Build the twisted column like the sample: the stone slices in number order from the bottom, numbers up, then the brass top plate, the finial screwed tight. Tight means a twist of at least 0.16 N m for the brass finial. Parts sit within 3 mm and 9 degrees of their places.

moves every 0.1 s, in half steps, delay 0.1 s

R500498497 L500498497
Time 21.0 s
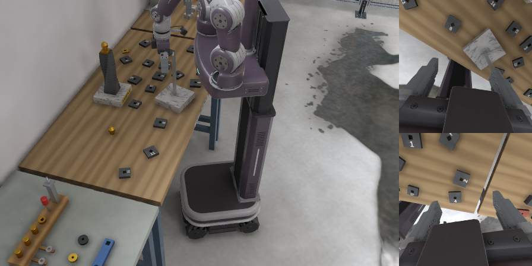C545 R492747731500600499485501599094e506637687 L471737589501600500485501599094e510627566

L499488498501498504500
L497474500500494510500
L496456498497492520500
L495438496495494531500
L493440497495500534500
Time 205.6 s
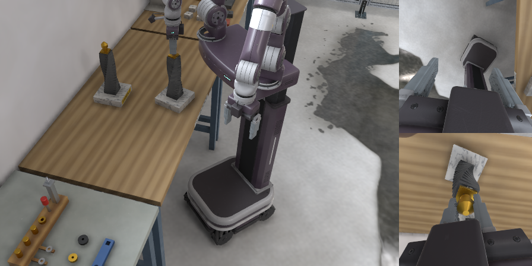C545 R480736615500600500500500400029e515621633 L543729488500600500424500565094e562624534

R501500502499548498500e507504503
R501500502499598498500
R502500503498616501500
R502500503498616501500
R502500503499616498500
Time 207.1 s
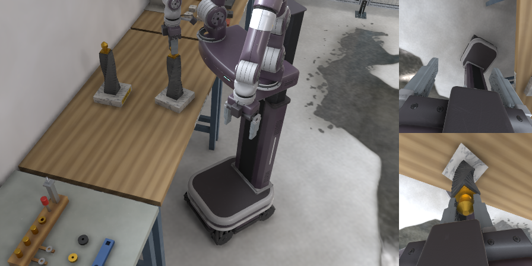C545 R480736616500600501503499600029e516622633 L543729488500600500424500565094e563625535

R504500502498616501500
R504500502497616500500
R503500500497616500500
R503500500500616500500
R503500500500616500500
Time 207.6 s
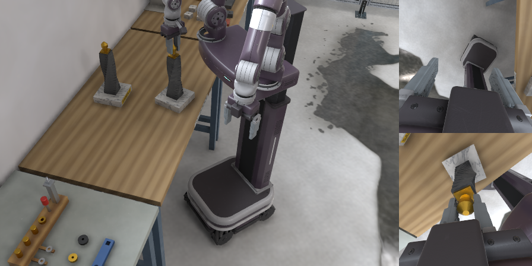C545 R480736615500600501586499551029e516622633 L543729488500600500424500565094e563625535

R503500500498616501500
R503500500498616501500
R503500500498618501500
R503502500498608501515
R503502500500566500510
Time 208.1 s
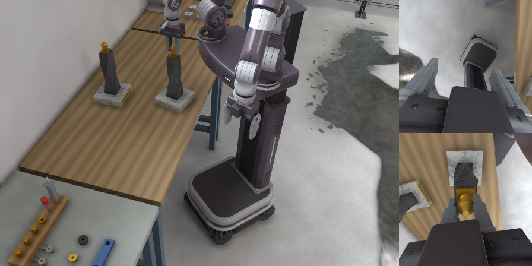C545 R480736615500600500585500447037e516622633 L543729488500600500424500565094e563625535

R501500502500522500500
hold
R500498500498490501500
R500500500500450500500
R500500503500406500500
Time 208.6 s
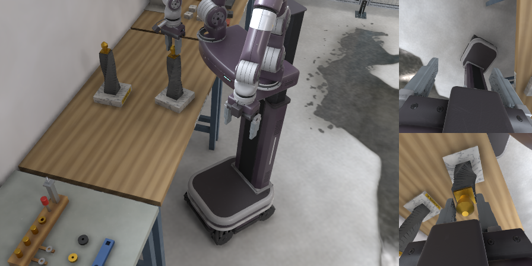C545 R480737615500600500588500453039e516623633 L543729488500600500424500565094e563625535

R500498503500388500500
R501498502500384500500
R501500502500384500500
R501500502500384500500
R500500500500384500500
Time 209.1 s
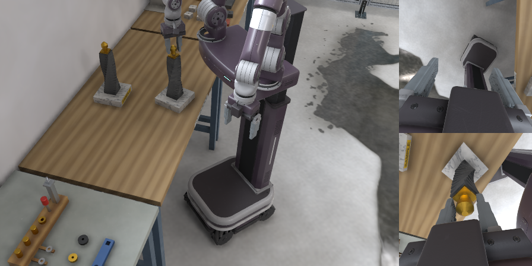C545 R480737616500600500582500558039e516623633 L543729488500600500424500565094e563625535

R500498500500384500500
R500498503500384500500
R500500503500384500500
R501500502501384502500
R501500502501384502500
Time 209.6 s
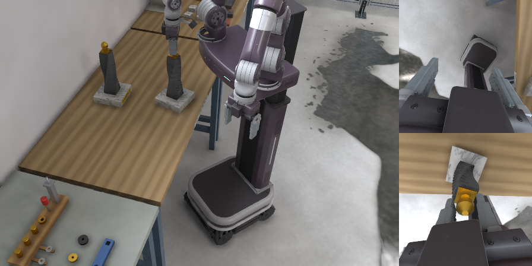C545 R480737616500600500472500596039e517623633 L543729488500600500424500565094e563625535

R501500502502384499500
R500498500502384499500
R500498500500386500500
R498500501500386500500
R500500503501384502500
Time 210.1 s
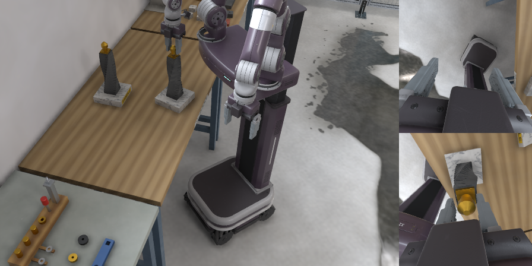C545 R480737616500600500404500528039e516623633 L543729488500600500424500565094e563625535

R501498502501384502500
R501498502500384500500
R500500500500384500500
R500500500500384500500
R500498503500386500500
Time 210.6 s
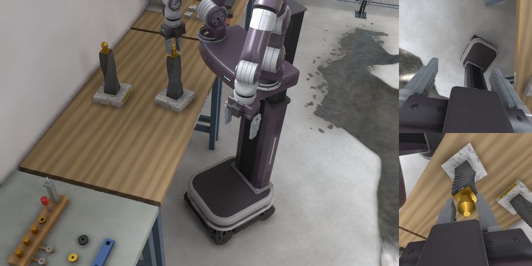C545 R480737616500600500442500419039e516623633 L543729488500600500424500565094e563625535

R500498503500386500500
R501500502501392502480e495496496
R501500502500434500500
R500500500500478500500
hold
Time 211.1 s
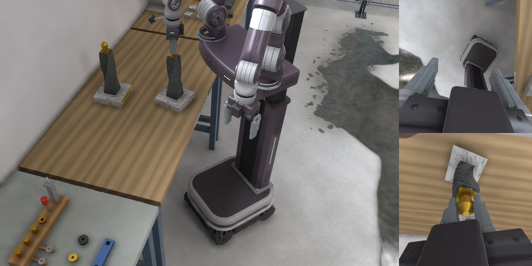C545 R480737615500600500501500400029e516622633 L543730488500600500424500565094e562624534

hold
hold
hold
R501500502500550500500
R501500502498600501500
R501500502498614501500
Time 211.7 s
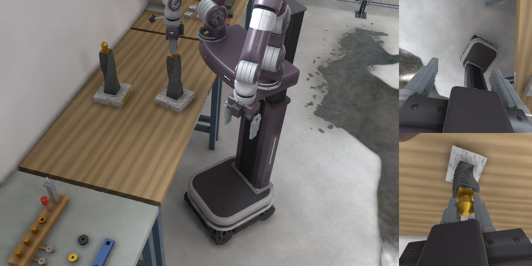C545 R480737615500600500474500403029e516622633 L543729488500600500424500565094e562624534

R501500502499614498500
R501500502497616500500
R502500503498618501500
R502500503500616500500
R502500503500616500500
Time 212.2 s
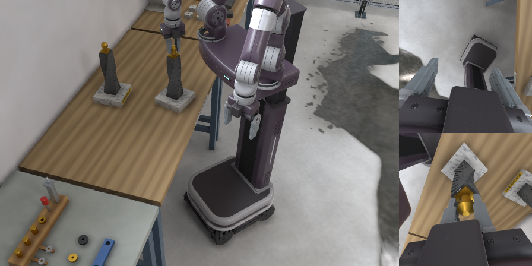C545 R480737615500600500402500481029e516622633 L543730487500600500424500565094e562624534

R502500503500616500500
R502500503499616498500
R502500503498616501500
R502500503498616501500
R502500503499616498500
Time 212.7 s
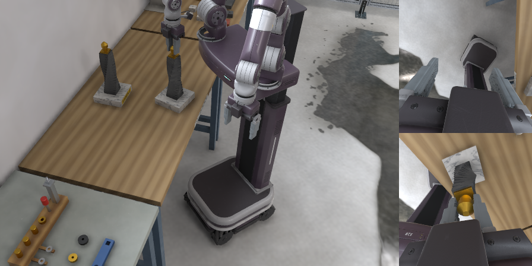C545 R479737615499600500440499580029e516622633 L543729488500600500424500565094e562624534

R504500502499616498500
R504500502499614498500
R504500502497616500500
R504500502498616501500
R504500502498616501500
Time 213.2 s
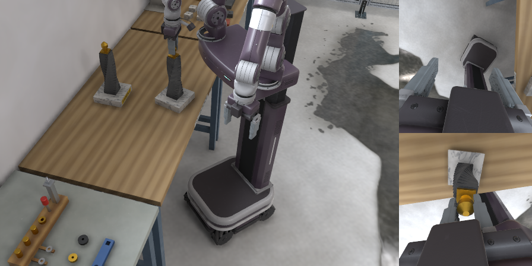C545 R479737616500600501555500583029e516622633 L543729488500600500424500565094e562624534

R504500502497616500500
R503500500497616500500
R503500500500616500500
R503500500500616500500
R503500500500616500500
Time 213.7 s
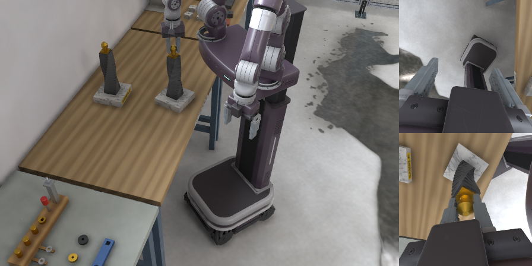C545 R480737616500600500600500497029e516623633 L543729488500600500424500565094e562624535

R503500500500608500515
R501500502498566501510
R501498502498522501500
hold
R500500500500490500500
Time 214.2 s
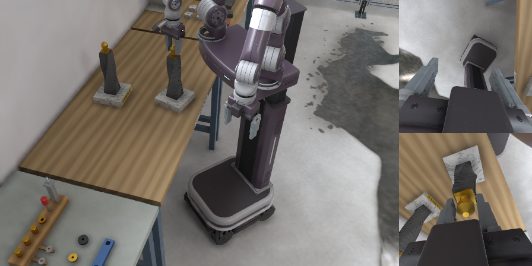C545 R480737616500600500579500438039e516623633 L543729488500600500424500565094e562624535

R500500500500450500500
R498500501500406500500
R500498503500386500500
R501498502500384500500
R501500502501384502500
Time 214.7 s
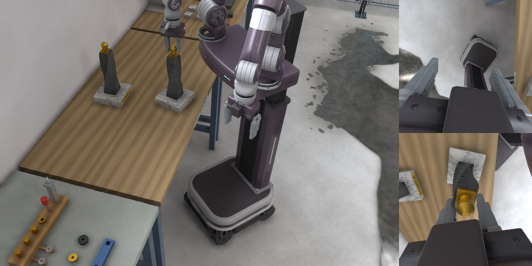C545 R480737616500600500600500505039e516623633 L543729488500600500424500565094e562624535

R500500500501384502500
R500498500502384499500
R501498502502384499500
R501500502500384500500
R500500503500386500500
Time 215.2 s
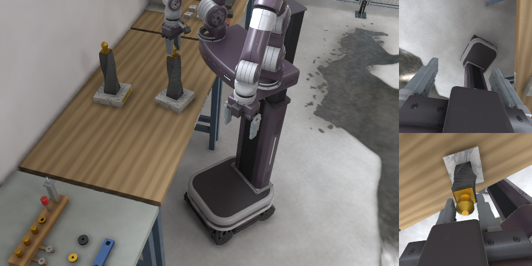C545 R480737616500600500538500592039e516623633 L543729488500600500424500565094e562624534

R500500503500386500500
R500500500500384500500
R500498500500384500500
R500498500501384502500
R501500502501384502500
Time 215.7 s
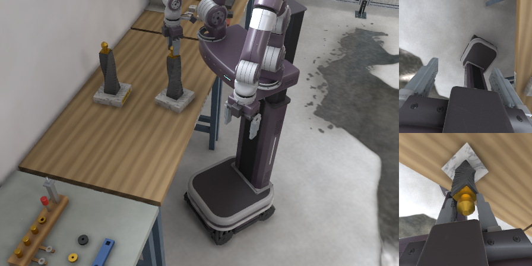C545 R480737616500600500434500575039e516623633 L543729488500600500424500565094e562624534

R501500502502384499500
R500498503502384499500
R498498501500384500500
R500500500500384500500
R501500502501384502500
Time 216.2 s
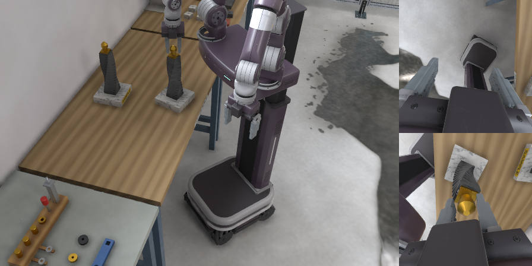C545 R480737616500600500404500473039e516623633 L543729488500600500424500565094e562624535

R501498502500386503500
R501498502500386500500
R500500503500384500500
R498500501500392500480
R500500500500434500500
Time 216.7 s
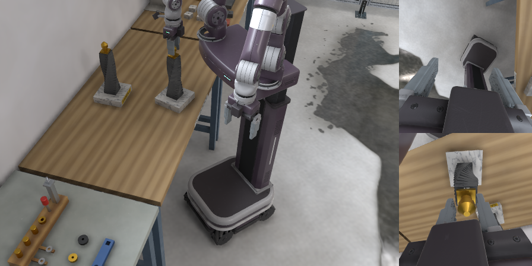C545 R480737616500600500481500402037e516623633 L543729488500600500424500565094e562624535

R501500502500478500500
hold
R501500502500500500500
hold
hold
R501500502500550500500
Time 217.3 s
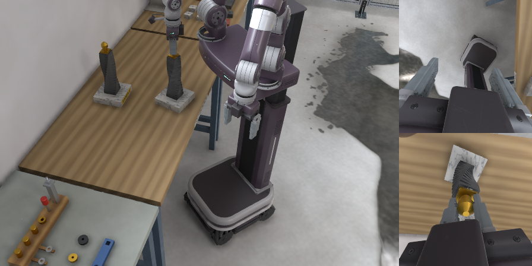C545 R480737615500600500501500400029e516623633 L543729488500600500424500565094e562624534

R501500502500600500500
R501500502500614500500
R501500502500616500500
R502500503500616500500
R502500503500616500500
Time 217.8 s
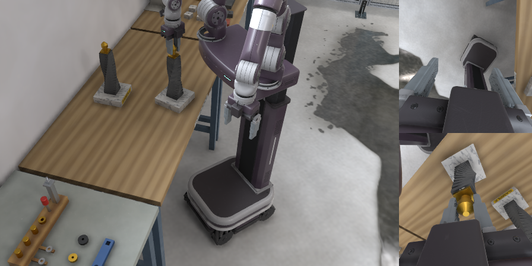C545 R480737615500600500414500450029e516623633 L543729488500600500424500565094e562624534

R502500503498616501500
R502500503498616501500
R502500503499616498500
R502500503499616498500
R502500503500616500500
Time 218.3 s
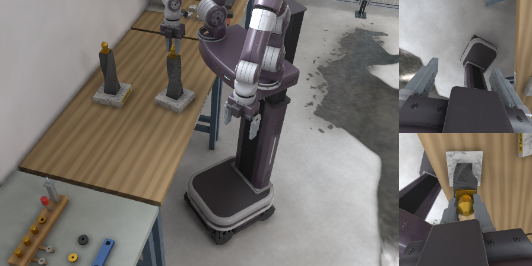C545 R479737615500600500417500556029e516623633 L543730487500600500424500565094e562624534

R502500503500616500500e497498500
R502500503497616500500
R504500502498614501500
R504500502500616500500
R504500502499616498500
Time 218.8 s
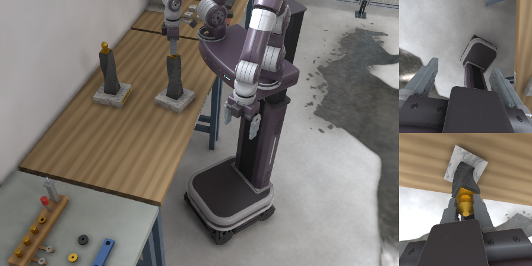C545 R479737616500600501525499597029e516623633 L543729488500600500424500565094e562624534

R504500502497614500500
R504500502497616500500
R504500502499616498500
R503500500500616500500
R503500500500616500500
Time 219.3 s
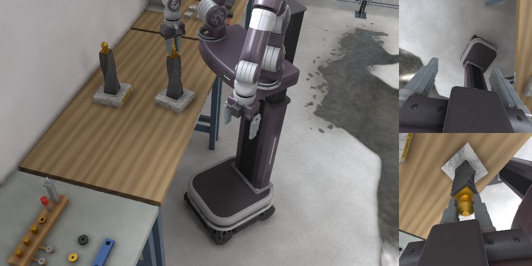C545 R480737616500600500595500531029e516623633 L543729488500600500424500565094e562624534

R503500500498616501500
R503500500498616501500
R501500502498608501514
R501500502500566500510
R501498502500522500500
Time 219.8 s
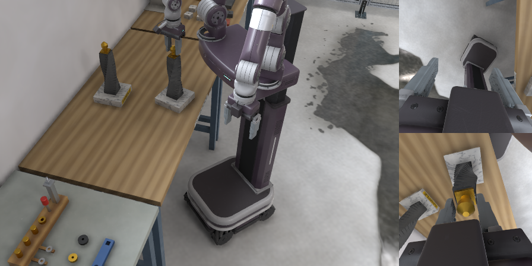C545 R480737616500600500580500440039e516623633 L543729488500600500424500565094e562624534

hold
R501500502500492500500
R500500500500450500500
R500500500500406500500
R501498502500386500500
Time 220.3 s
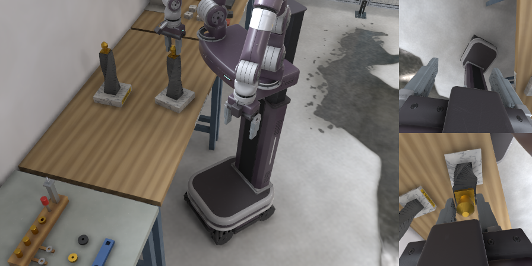C545 R480737616500600500596500472039e516623633 L543729488500600500424500565094e562624534

R501498502500384500500
R501500502500384500500
R498500501500384500500
R498498501500384500500
R501498502500384500500
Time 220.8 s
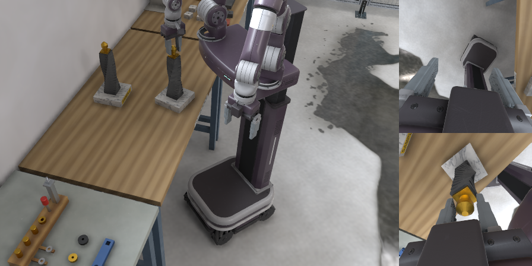C545 R480737616500600500558500581039e516623633 L543729488500600500424500565094e562624534

R501500502500384500500
R501500502500384500500
R500500500500384500500
R500500500503384500500
R500498503501384502500
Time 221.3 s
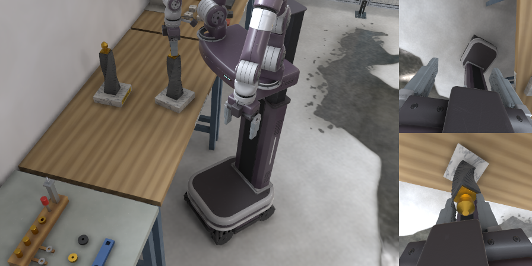C545 R480737615500600500462500592039e516623633 L543729488500600500424500565094e562624534

R500498503500386500500
R501500502500386500500
R500500500500384500500
R500498500501384502500
R501498502501384502500
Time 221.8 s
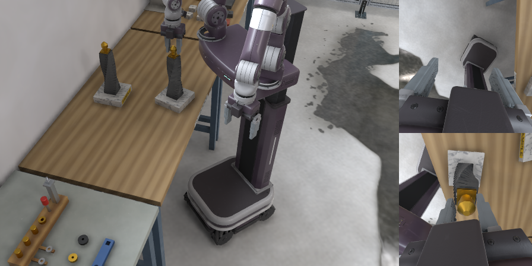C545 R480737615500600500400500506039e516623633 L543729488500600500424500565094e562624534

R501500502500384500500
R500500503500384500500
R498498501501384502500e494498499
R500498500501384502500
R501500502500384500500
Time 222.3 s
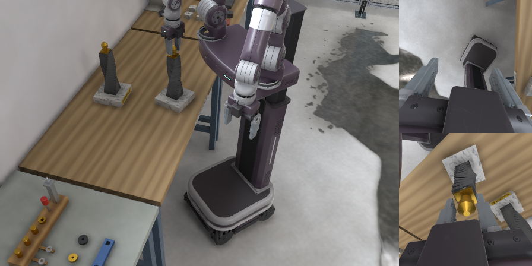C545 R480737615500600500451500413039e516622633 L543729488500600500424500565094e562623534

R501500502500392500480
R501500502500434500500
R501498502500478500500
hold
hold
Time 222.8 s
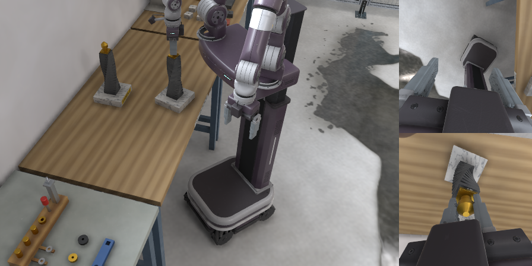C545 R480737615500600500501500400029e515623633 L543729488500600500424500565094e562624534

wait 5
R501498502500550500500
R501498502500600500500
R502498503500614500500
R502498503500614500500
R502498503500616500500
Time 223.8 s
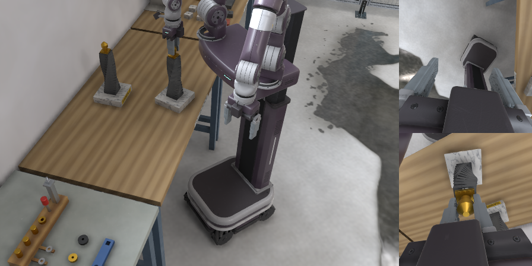C545 R480737615500600500435500424029e516623633 L543730487500600500424500565094e562624534

R502498503500616500500
R502498503500616500500
R502498503500616500500
R504498505500616500500
R504498505498616501500
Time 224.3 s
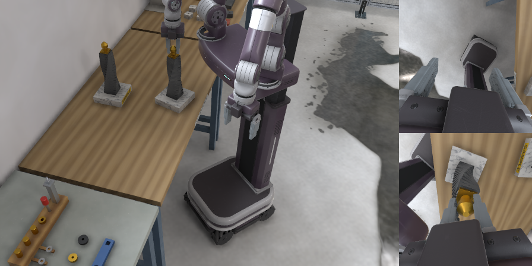C545 R480737615500600500403500525029e515623633 L543729488500600500424500565094e562624534

R505498504498616501500
R505498504500616500500
R505498504499616498500
R505498504499616498500
R505498504499616498500
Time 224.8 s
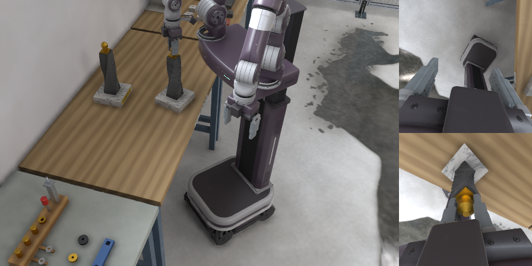C545 R479737615500600500481500598029e515623633 L543729488500600500424500565094e562624534

R507498503499616498500
R506498501497616500500
R506498501497616500500
R506498501498616501500
R506498501500616500500
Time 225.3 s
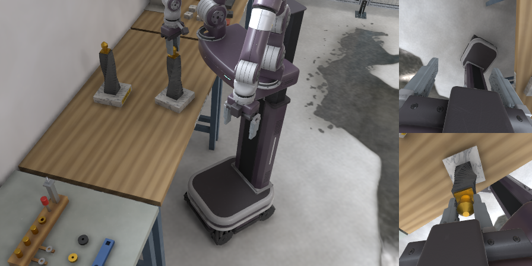C545 R479737616500600500580500560029e515623633 L543729488500600500424500565094e562624534

R506498501497616500500
R504498499498616501500
R503498500500616500500
R503498500500608500514
R503498500500566500510
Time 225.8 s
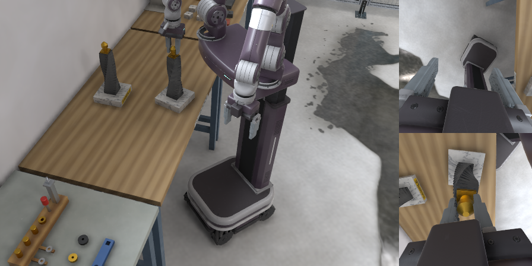C545 R480738616500600500584500446031e515623633 L543729488500600500424500565094e562624534

hold
R501500502500502500500
R501500502500492500500
R500498500500450500500
R500498500500406500500
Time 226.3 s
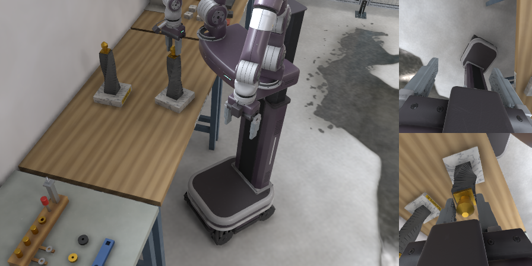C545 R480737616500600500584500445039e516623633 L543729488500600500424500565094e562624534

R500500503500388500500
R500500503500384500500
R501498502500384500500
R500498500500384500500
R500500500500384500500
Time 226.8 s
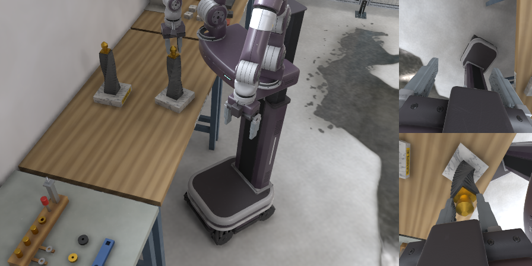C545 R480737616500600500588500548039e516623633 L543729488500600500424500565094e562624534

R501500502500384500500
R501500502500384500500
R501498502500384500500
R500498503502386499500
R498500501503386500500
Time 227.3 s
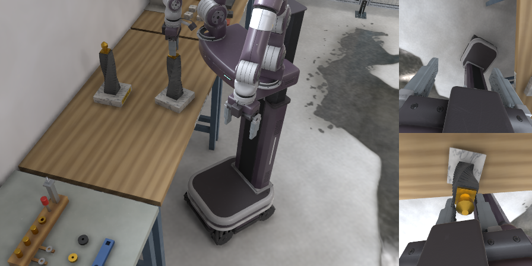C545 R480737616500600500495500600039e516623633 L543729488500600500424500565094e562624534

R500500500500384500500
R501498502500384500500
R501498502500384500500
R501500502500384500500
R498500501501384502500
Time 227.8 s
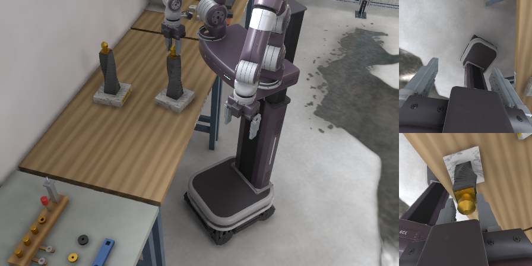C545 R480737616500600500408500539039e516623633 L543729488500600500424500565094e562624534

R498500501501384502500
R501498502500384500500
R501498502500384500500
R501500502500386500500
R500500500500386500500
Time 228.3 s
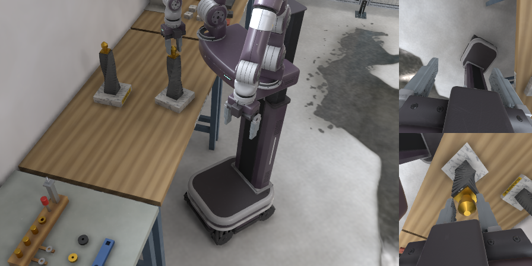C545 R480737616500600500425500434039e516623633 L543729488500600500424500565094e562624534

R500498500501384502500
R500498503501392502480
R500500503500434500500
hold
R501500502500498500500
